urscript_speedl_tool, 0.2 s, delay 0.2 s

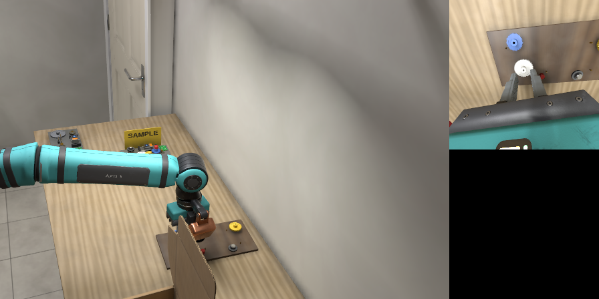R -32 928 1002, -1 100 0, 88 1 48, 26. Base. Camera 988, 4 53 85, 100 -8 0

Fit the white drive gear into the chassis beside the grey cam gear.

speedl(in_tool([0.000, 0.000, 0.000, 0.00, 0.00, 0.00]), a=5)
rq_move(194)
set_base([0.000, 0.000, 0.00])
